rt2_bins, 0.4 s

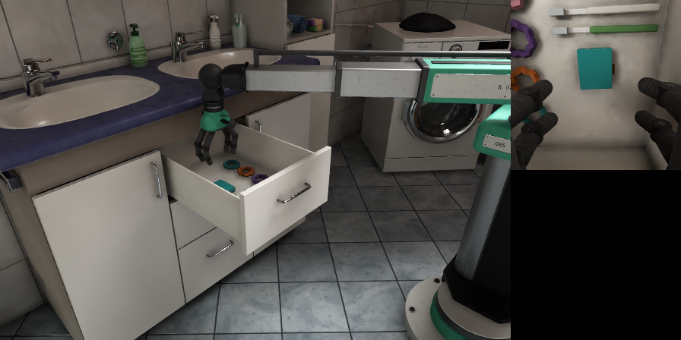R 580 -716 139, 0 0 -100, 100 0 0, 80, tips 18 -48 146, 18 48 146, -18 48 146, -18 -48 146. Camera 1246 145 688, -60 -63 -49, -71 70 -3

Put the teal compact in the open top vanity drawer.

0 128 128 152 128 128 128 92 128 128 128 128 128 128 128 128 128 128 128 128
